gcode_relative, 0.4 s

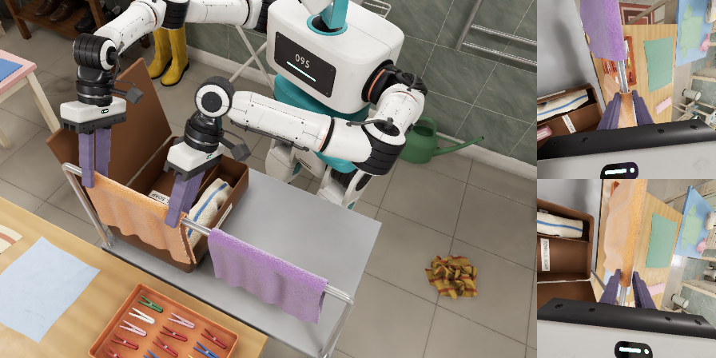R 706 -69 363, 43 26 -86, 82 29 50, 28. L 636 125 364, 50 7 -86, 82 29 50, 27. Base. Camera 829 547 1066, -44 -42 -79, -72 69 4

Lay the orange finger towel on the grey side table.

T1 G91 G1 X0.1 Y-0.2 Z0.4 A-0.1 B-0.4 C0.0 S22.2
T2 G91 G1 X0.8 Y-0.1 Z-0.2 A0.1 B0.1 C0.0 S23.0
